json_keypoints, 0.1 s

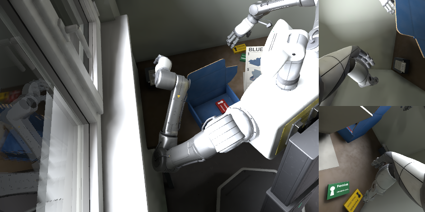R 629 -400 969, 23 -6 -97, 16 99 -2, 102, tips 9 -8 133, 25 110 136, 6 110 135, -12 111 131. L 634 149 1170, 65 20 -73, -45 88 -17, 40, tips 14 -23 134, 25 -79 135, 6 -79 136, -11 -79 131. Base. Camera -294 604 2373, 52 -23 -82, -59 -79 -15
{"right": {"points": [601.3, -392.5, 1085.1, 619.8, -460.1, 970.2, 638.8, -339.6, 967.1], "thumb": [9.0, -8.2, 133.4], "index": [24.9, 110.0, 135.6], "middle": [6.5, 110.0, 135.1], "ring": [-11.7, 110.8, 131.2]}, "left": {"points": [555.5, 125.7, 1257.5, 620.7, 175.5, 1165.0, 647.5, 123.1, 1174.9], "thumb": [14.0, -22.8, 134.2], "index": [24.7, -78.9, 135.3], "middle": [6.5, -78.6, 135.6], "ring": [-11.4, -78.8, 131.4]}, "base": [0.0, 0.0, 0.000]}

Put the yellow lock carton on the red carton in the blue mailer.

{"right": {"points": [629.0, -425.0, 1055.1, 640.2, -492.2, 939.1, 676.7, -376.2, 939.1], "thumb": [8.6, -8.3, 133.3], "index": [25.2, 109.1, 135.7], "middle": [6.5, 110.2, 135.1], "ring": [-11.7, 110.9, 131.2]}, "left": {"points": [555.9, 126.1, 1257.2, 621.1, 175.9, 1164.6, 647.9, 123.3, 1174.5], "thumb": [14.4, -22.8, 134.2], "index": [24.7, -78.8, 135.3], "middle": [6.5, -78.0, 135.6], "ring": [-11.4, -78.6, 131.2]}, "base": [0.1, 0.0, 0.000]}
